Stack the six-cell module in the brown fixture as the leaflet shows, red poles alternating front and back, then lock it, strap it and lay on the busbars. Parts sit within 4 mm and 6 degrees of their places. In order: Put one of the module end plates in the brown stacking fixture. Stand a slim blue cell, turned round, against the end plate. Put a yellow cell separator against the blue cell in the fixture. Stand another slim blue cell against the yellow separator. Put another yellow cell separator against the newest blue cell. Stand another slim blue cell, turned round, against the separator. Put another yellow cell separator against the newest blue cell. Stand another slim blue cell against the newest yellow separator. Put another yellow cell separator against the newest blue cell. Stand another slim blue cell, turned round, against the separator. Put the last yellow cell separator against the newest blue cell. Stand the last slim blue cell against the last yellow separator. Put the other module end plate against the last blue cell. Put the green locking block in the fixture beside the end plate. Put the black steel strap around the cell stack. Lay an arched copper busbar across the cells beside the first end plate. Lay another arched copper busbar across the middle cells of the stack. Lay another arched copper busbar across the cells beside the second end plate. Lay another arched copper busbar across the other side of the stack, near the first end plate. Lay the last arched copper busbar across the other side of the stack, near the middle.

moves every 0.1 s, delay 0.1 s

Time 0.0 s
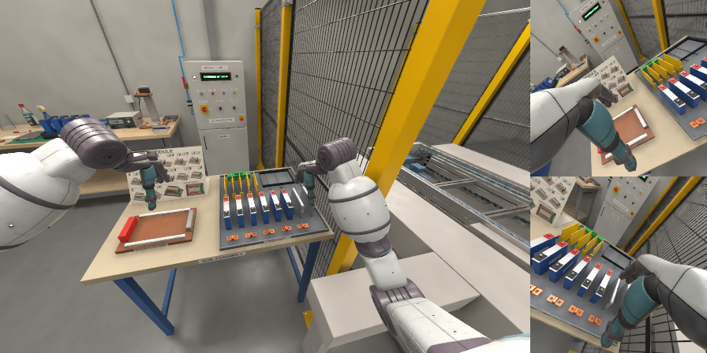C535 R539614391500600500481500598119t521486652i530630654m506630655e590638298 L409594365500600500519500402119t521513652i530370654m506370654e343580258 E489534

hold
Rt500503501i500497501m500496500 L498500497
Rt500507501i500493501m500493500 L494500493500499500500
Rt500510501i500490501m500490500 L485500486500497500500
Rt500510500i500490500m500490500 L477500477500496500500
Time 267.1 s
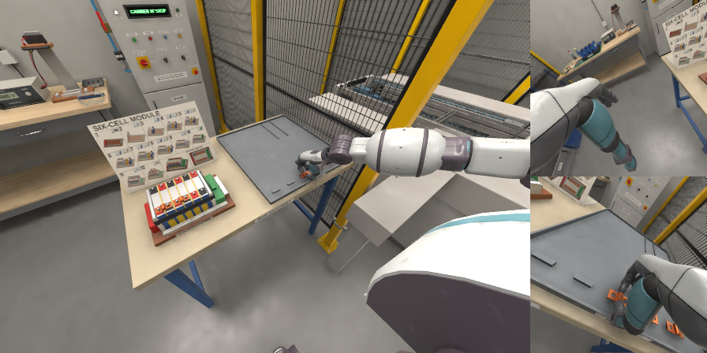C546 R547652398499600502447497585008t524537633i526576635m509555592e649555311 L342571247500600500574500433119t521514652i530370654m506370654e377495116 E472546

R499498499t501505498i501494498m500500496
R498494499t500505499i501495499m500500496
R491487496m500500496
R480481491m500500496
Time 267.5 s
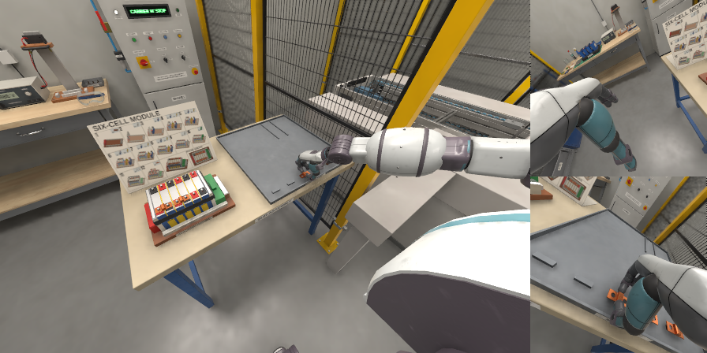C546 R547651397498600502447497585007t525537633i527575635m509554586e649555311 L342571247500600500574500433119t521514652i530370654m506370654e377495116 E472546

R467477485e494503508
R458476482m500500496e489511512
R452477480e485518515
R450479478
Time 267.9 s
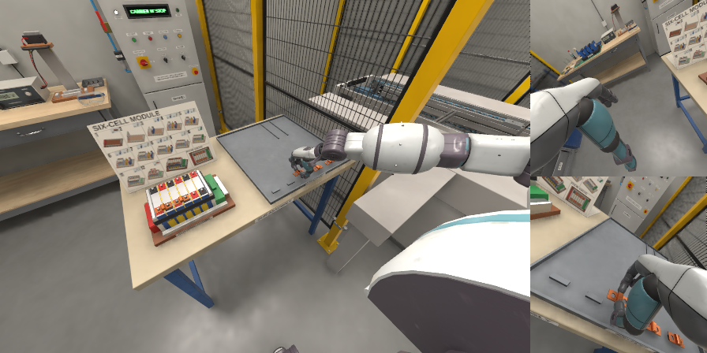C546 R536642393498600502447497585007t524537633i527575635m509554582e647556313 L342571247500600500574500433119t521514652i530370654m506370654e377495116 E472546

R450480479m500501498
R450481479
R450483479
R450483478
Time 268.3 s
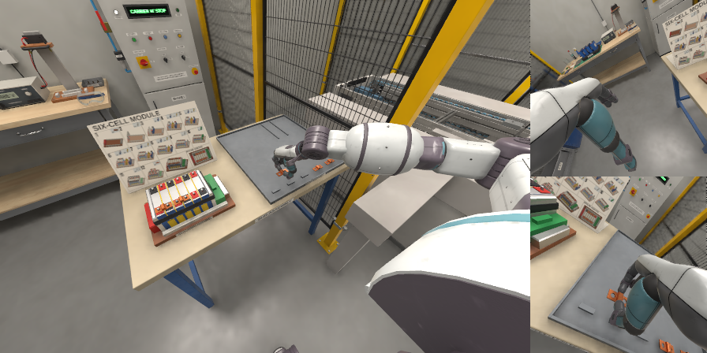C546 R516634384498600502447497585007t524537633i527575635m509555579e639566320 L342571247500600500574500433119t521514652i530370654m506370654e377495116 E472546

R450486478e463527524
R450486479e459525525
R449488479e455526525
R449488478e452527524
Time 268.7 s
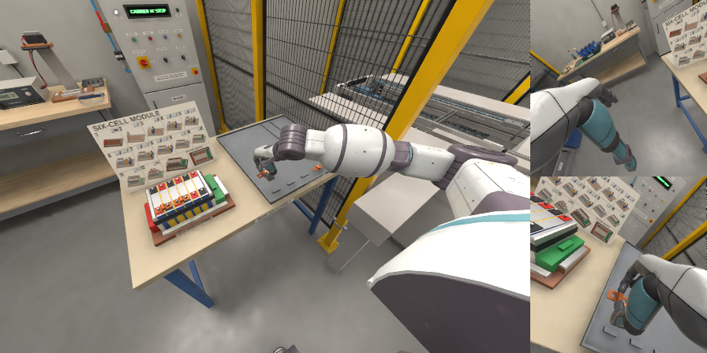C546 R496628375498600502447497585007t524537633i527575635m509555578e625578330 L342571247500600500574500433119t521514652i530370654m506370654e377495116 E472546

R448489477e448525523
R448489478e445522521
R447490477e442520520
R447491477
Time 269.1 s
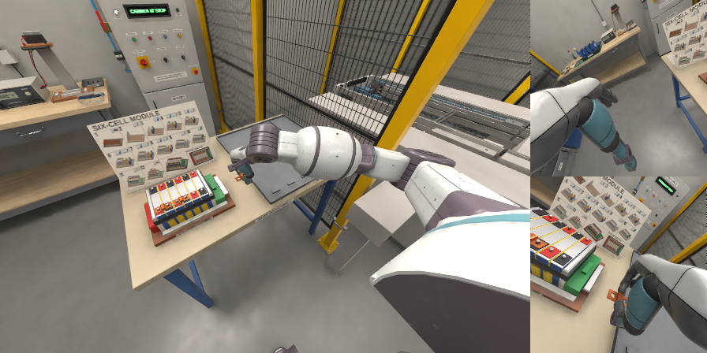C546 R475623367498600502447497585007t524537633i527575635m509555578e605588339 L342571247500600500574500433119t521514652i530370654m506370654e377495116 E472546

R447491477
R447492478
R451497479e443511509
R457501481e451508506
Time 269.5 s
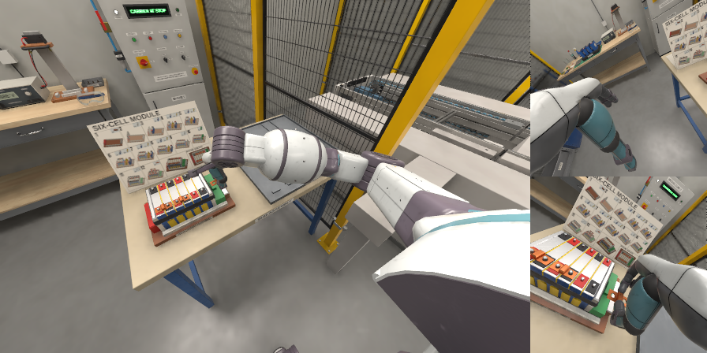C546 R454619357499600502447498585007t524537633i527575635m509555578e580595345 L342571247500600500574500433119t521514652i530370654m506370654e377495116 E472546

R467503486500500500500
R479505491
R489504495
hold
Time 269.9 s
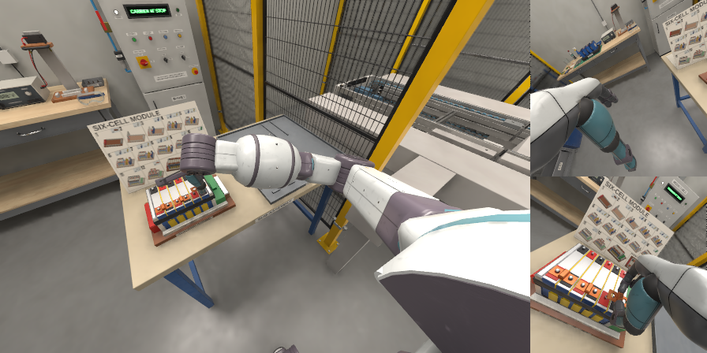C546 R440621352499600502447498585007t524537633i527575635m509555578e565598347 L342571247500600500574500433119t521514652i530370654m506370654e378495116 E472546

hold
hold
hold
hold
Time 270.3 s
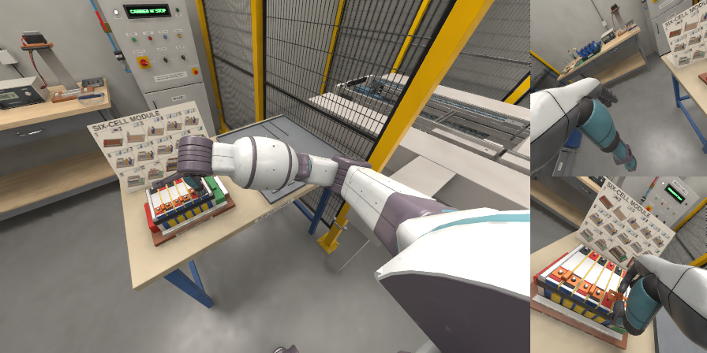C546 R438621351499600502447498585007t524537633i527575635m509555578e563599346 L342571247500600500574500433119t521514652i530370654m506370654e377495116 E472546

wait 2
R500503500500502499500
R500506500500503498500
R500510499500503498500
R500511499501503499500
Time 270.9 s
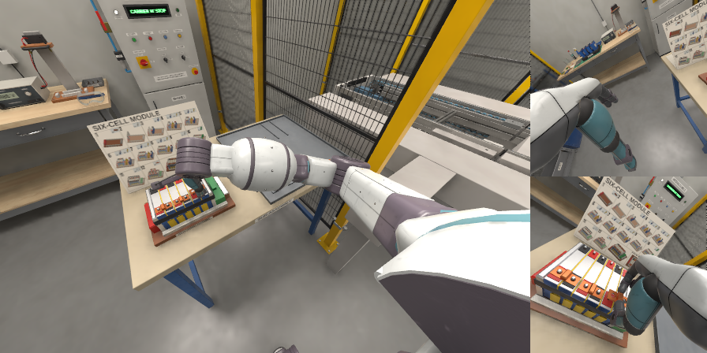C546 R439623351501600502449499586007t524537633i527575635m509555578e562599346 L342571247500600500574500433119t521514652i530370654m506370654e377495116 E472546

R500511499501502499500
R500508500
hold
hold
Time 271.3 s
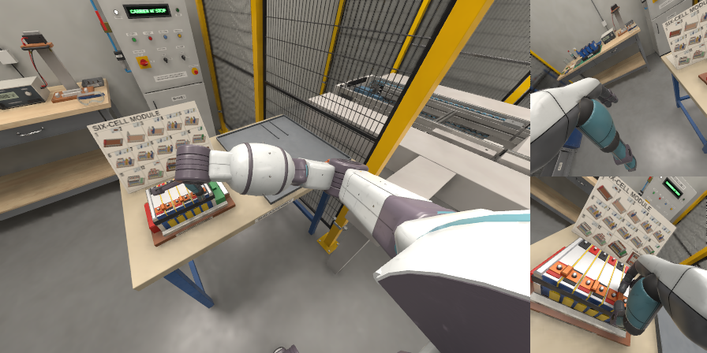C546 R439626351502600503451498587007t524537633i527575635m509555578e562601345 L342571247500600500574500433119t521514652i530370654m506370654e377495116 E472546

hold
R500500500t501504499i500496499
Rt500501500i500499500
Rt500499500i500501500
hold
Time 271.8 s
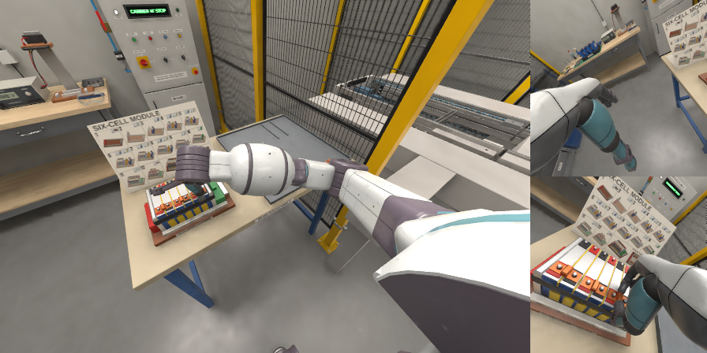C546 R439626351502600503451498587008t524537633i527575636m509555578e562601345 L342571247500600500574500433119t521514652i530370654m506370654e377495116 E472546

Rt500499500i500501500
Rt500499500i500501500
Rt500497500i500503500
Rt500493500i499510499m500499504
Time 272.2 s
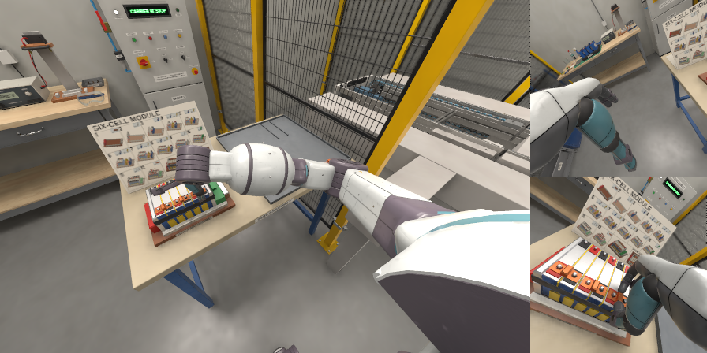C546 R439626351502600503451498587010t524535633i527576636m509555578e562601345 L342571247500600500574500433119t521514652i530370654m506370654e377495116 E472546

Ri498511499m500500507
Rt500498500i499506500m500500507
Rt500501500m500500508
Ri500499500m500500507
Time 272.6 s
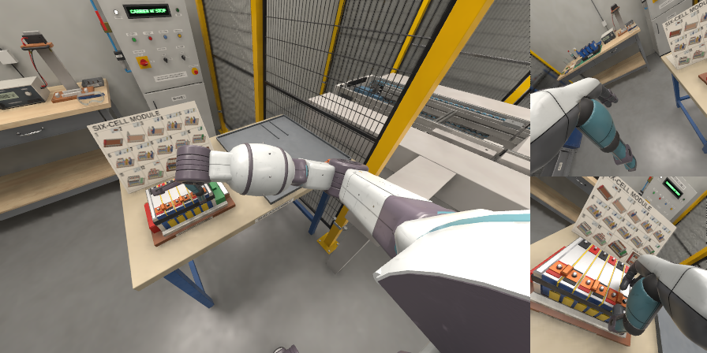C546 R439626351502600503451498587022t524529633i525587635m509555585e562601345 L342571247500600500574500433119t521514652i530370654m506370654e377495116 E472546

Ri500499500m500500505
Rm500500503
R500499500
hold
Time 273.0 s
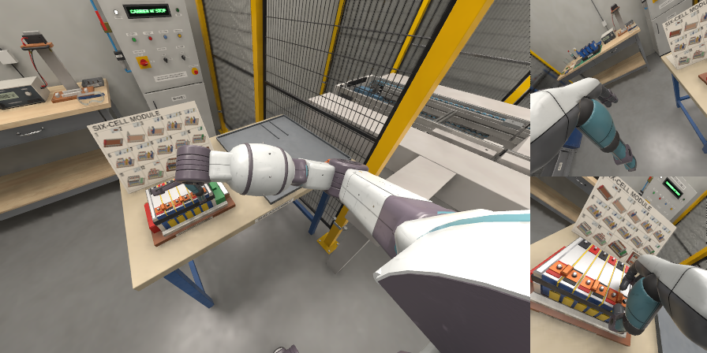C546 R439626351502600503451498587020t524530633i525586635m509555592e562601345 L342571247500600500574500433119t521514652i530370654m506370654e377495116 E472546

R500498500
R500494500
R502488501
R511483505e509489505
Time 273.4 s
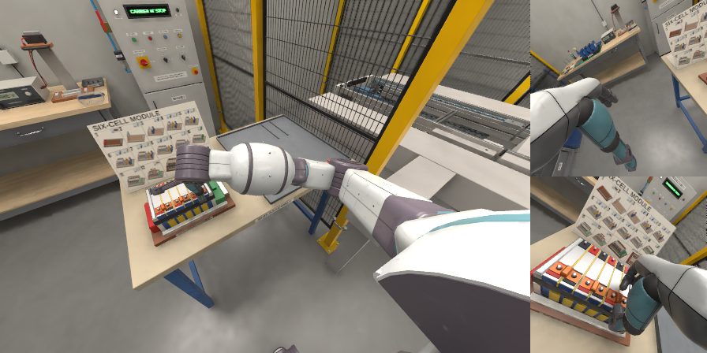C546 R439625351502600503451498587019t524530633i525586635m509555593e562601345 L342571247500600500574500433119t521514652i530370654m506370654e377495116 E472546

R522482510e522486505
R535486516e538486502
R544494520499499500500e549488497
R550501523e559488493
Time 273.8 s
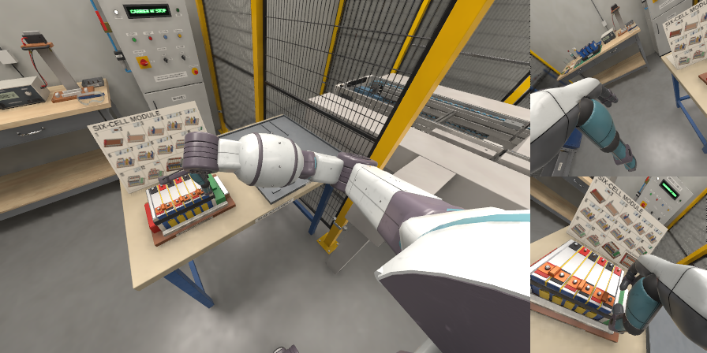C546 R446619355502600503451498587019t524530633i525586635m509555593e569596347 L342572247500600501574500433119t521514652i530370654m506370654e378495116 E472546

R553505525e562486489
R554507525500499501500e563484485
R554507525e562482483
R552507524e558480481
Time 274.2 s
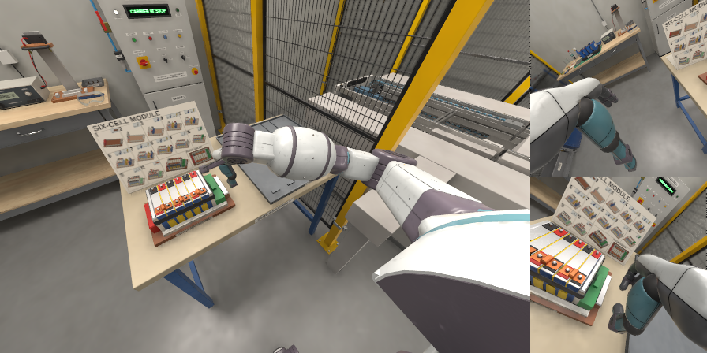C546 R467620364501600503450498586019t524530633i525586635m509555593e593591343 L342571247500600501574500433119t521514652i530370654m506370654e377495116 E472546

R551507523e553477480
R548507523
R546508521500499500500
R544507521
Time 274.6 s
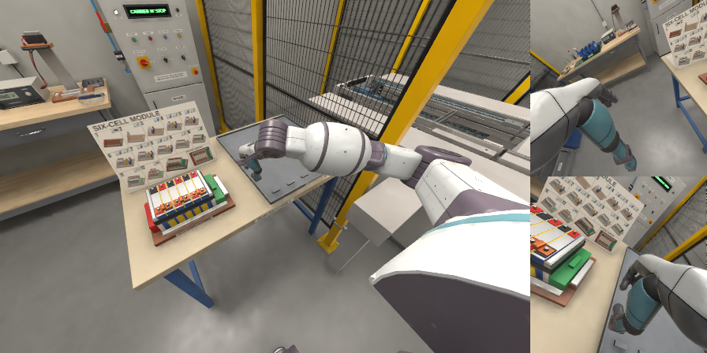C546 R487623373501600503449498586019t524530633i525586635m509555593e615582335 L342571247500600501574500433119t521514652i530370654m506370654e377495116 E472546

R544508520
R544509520
R544510520499500501500
R544510521
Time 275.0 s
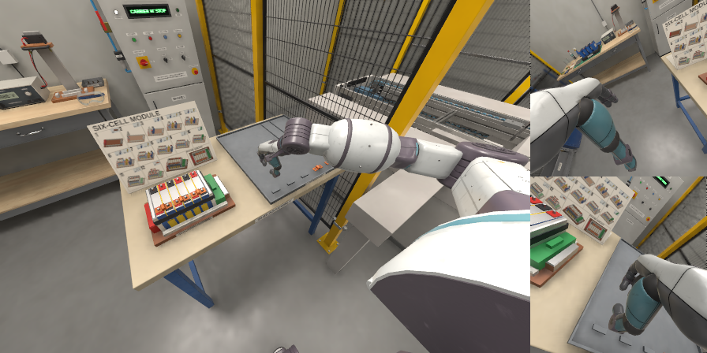C546 R505627382501600503449498586019t524530633i525586635m509555593e631573326 L342571247500600501574500433119t521514652i530370654m506370654e377495116 E472546

R544510521500499501500
R544512520
R544513520
R544514520
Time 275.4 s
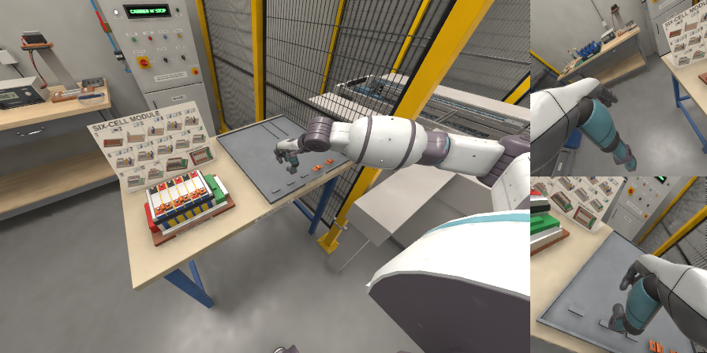C546 R523631390500600502448498585019t524530633i525586635m509555593e642563318 L342571247500600501574500433119t521514652i530370654m506370654e377495116 E472546

R544514521
R544514521500499500500
R544515520
R544516520
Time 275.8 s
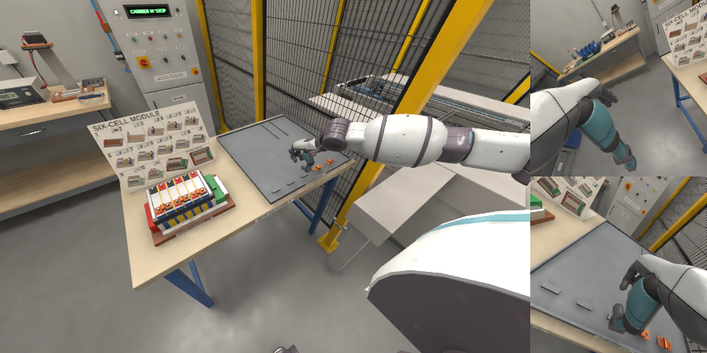C546 R541637398500600502447498585019t524530633i525586635m509555593e648554312 L342571247500600501574500433119t521514652i530370654m506370654e377495116 E472546

R543517520
R539516519500500501500
R534514516
R525510511
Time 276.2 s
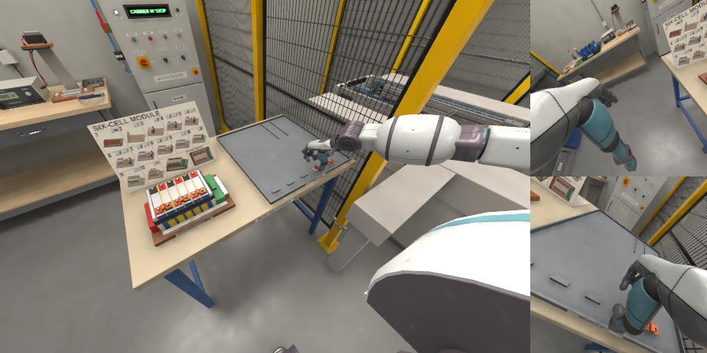C546 R558643406499600502447498585019t524530633i525586635m509555593e651549309 L342571247500600501574500433119t521514652i530370654m506370654e377495116 E472546

R516506507
R507503503
hold
R500500500
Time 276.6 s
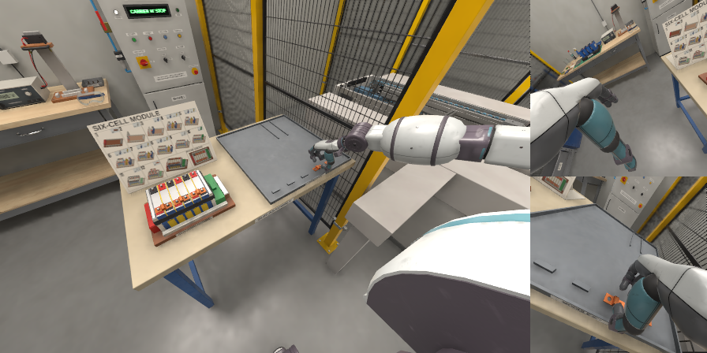C546 R565646409498600502447498585019t524530633i525586635m509555593e651548308 L342571247500600500574500433119t521514652i530370654m506370654e377495116 E472546

hold
R500500500500499500500
hold
hold
hold
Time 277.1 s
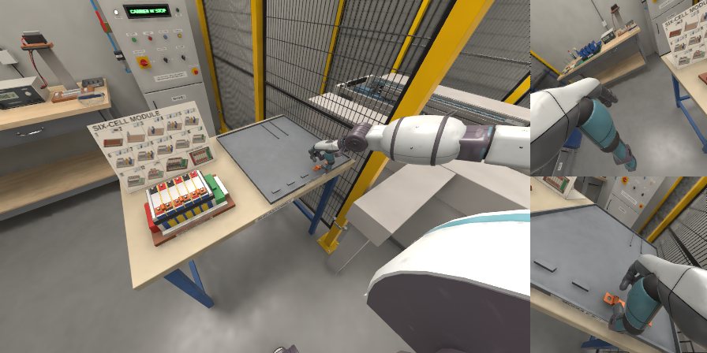C546 R565646409499600502446498584019t524530633i525586635m509555593e651548308 L342571247500600500574500433119t521514652i530370654m506370654e377495116 E472546

R500506501
R501511501
R501515500
R500513500
